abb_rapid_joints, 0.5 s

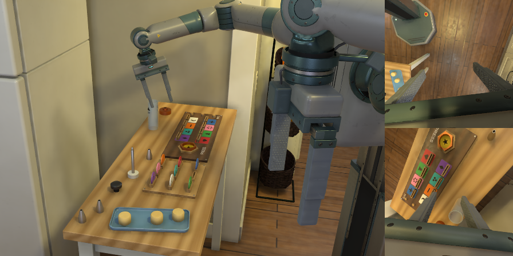R joints 82 72 -96 83 -89 92 -85, 492 -605 942, -28 -2 -96, 95 12 -28, 66. L joints 5 107 16 131 -63 94 -136, 352 434 1214, 0 0 -100, 0 100 0, 128. Torso joints 782. Base. Camera 564 932 1548, -12 -90 -42, -99 11 3
T_ROB_R: MoveAbsJ [82.3,71.7,-95.9,83.4,-88.7,92.3,-85.1], vmax, fine, tool0;
T_ROB_R: g_MoveTo 65.7;
T_ROB_L: MoveAbsJ [5.3,107.1,16.4,131.4,-62.7,94.2,-135.8], vmax, fine, tool0;
T_ROB_L: g_MoveTo 128.0;
Set_torso [781.6];
Set_base [0.0,0.0,0.0];

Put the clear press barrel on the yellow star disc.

T_ROB_R: MoveAbsJ [80.4,77.9,-92.8,82.1,-90.3,77.5,-110.7], vmax, fine, tool0;
T_ROB_L: MoveAbsJ [5.2,107.2,16.4,131.3,-62.8,94.1,-135.9], vmax, fine, tool0;
Set_base [0.0,0.1,0.0];
